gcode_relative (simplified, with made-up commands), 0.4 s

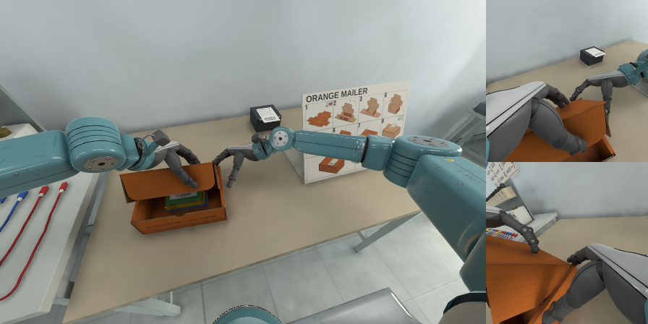R 522 -37 81, -40 73 -56, 92 33 -22, 96, tips 15 -12 123, 21 106 124, 4 106 125. L 487 34 153, -20 -51 -83, -98 6 20, 77, tips 14 -1 124, 21 -92 126, 5 -94 125. Base. Head -14 47. Camera 165 -20 513, 66 -17 -73, -25 -97 0

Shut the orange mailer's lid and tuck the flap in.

T2 G91 G1 X-15.8 Y1.2 Z-21.6 A-1.1 B-14.6 C0.2 S61.9
T2 M100 (middle) -1.3 0.1 1.1
